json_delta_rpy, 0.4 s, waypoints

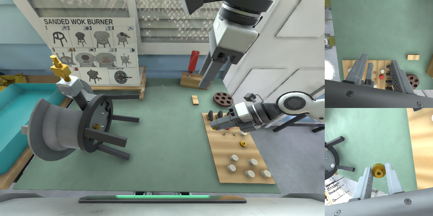R 320 -208 122, 10 65 -75, -4 -75 -66, 25. L 351 -108 326, 3 14 -99, 98 -22 0, 44. Base. Head 0 52. Camera 115 0 497, 62 0 -79, 0 -100 0

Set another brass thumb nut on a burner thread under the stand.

{"right": {"position": {"x": 17.7, "y": 47.6, "z": 57.9}, "rotation": {"roll": 29.9, "pitch": -2.7, "yaw": -3.6}, "grip": 0.00}, "left": {"position": {"x": 0.1, "y": -0.1, "z": -0.2}}, "base": {"forward": 0.0, "left": 0.1, "turn_left": 0.0}, "head": {"pan": 0.1, "tilt": -0.1}}
